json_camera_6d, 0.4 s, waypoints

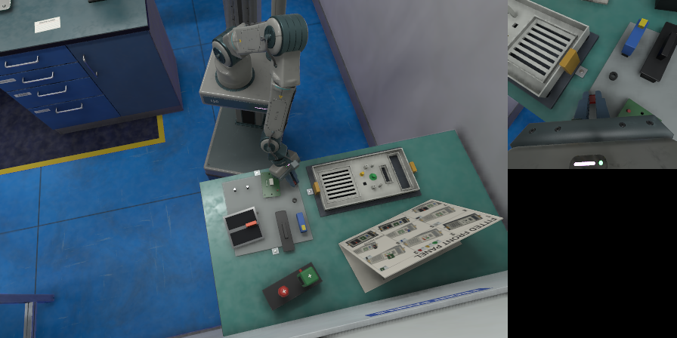R 154 50 1215, 43 66 61, -69 68 -25, 11. Base. Camera 1176, -3 -37 -93
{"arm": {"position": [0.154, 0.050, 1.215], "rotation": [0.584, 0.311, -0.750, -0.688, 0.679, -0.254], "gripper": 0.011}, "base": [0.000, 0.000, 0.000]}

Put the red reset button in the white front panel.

{"arm": {"position": [0.154, 0.044, 1.201], "rotation": [0.582, 0.314, -0.750, -0.692, 0.676, -0.253], "gripper": 0.007}, "base": [0.000, 0.000, 0.000]}
